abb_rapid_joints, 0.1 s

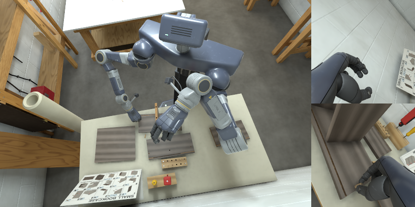R joints 75 74 -136 104 97 -22 -54, 328 -193 826, 0 1 -100, 36 93 1, 0, tips 15 38 125, 16 57 126, 7 45 64, -10 42 58, -22 41 52. L joints 32 107 -31 104 60 -107 38, 462 115 1424, 51 0 -86, -83 28 -49, 30, tips 15 -25 124, 24 -69 125, 6 -69 125, -10 -40 66, -22 -39 59. Torso joints 652. Base. Camera 560 205 2031, -31 -26 -91, -49 87 -8
T_ROB_R: MoveAbsJ [74.9,74.3,-135.7,103.7,96.6,-21.8,-54.5], vmax, fine, tool0;
T_ROB_R: g_MoveTo 0.0;
T_ROB_R: Set_thumb [15.0,38.4,124.7];
T_ROB_R: Set_index [15.9,56.5,125.9];
T_ROB_R: Set_middle [6.7,44.7,64.4];
T_ROB_R: Set_ring [-10.4,41.9,57.6];
T_ROB_R: Set_little [-21.7,41.1,52.0];
T_ROB_L: MoveAbsJ [31.7,107.0,-31.2,104.3,60.1,-107.4,37.6], vmax, fine, tool0;
T_ROB_L: g_MoveTo 29.6;
T_ROB_L: Set_thumb [15.3,-24.8,124.0];
T_ROB_L: Set_index [23.9,-69.4,125.2];
T_ROB_L: Set_middle [6.4,-69.3,125.3];
T_ROB_L: Set_ring [-9.9,-40.1,66.1];
T_ROB_L: Set_little [-21.6,-39.0,59.3];
Set_torso [652.0];
Set_base [0.0,0.0,0.0];

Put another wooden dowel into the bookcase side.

T_ROB_R: MoveAbsJ [74.9,73.9,-135.9,103.4,96.4,-21.6,-54.6], vmax, fine, tool0;
T_ROB_R: Set_thumb [15.8,46.4,121.5];
T_ROB_R: Set_index [16.9,47.8,123.1];
T_ROB_R: Set_middle [6.7,44.2,64.5];
T_ROB_R: Set_ring [-10.1,41.7,57.5];
T_ROB_R: Set_little [-21.0,40.3,52.5];
T_ROB_L: g_MoveTo 30.1;
T_ROB_L: Set_thumb [14.9,-24.7,123.7];
T_ROB_L: Set_index [23.9,-70.0,125.7];
T_ROB_L: Set_middle [6.4,-69.5,125.5];
T_ROB_L: Set_ring [-10.2,-40.2,66.6];
T_ROB_L: Set_little [-21.4,-39.1,59.3];
Set_base [-0.2,0.0,0.0];
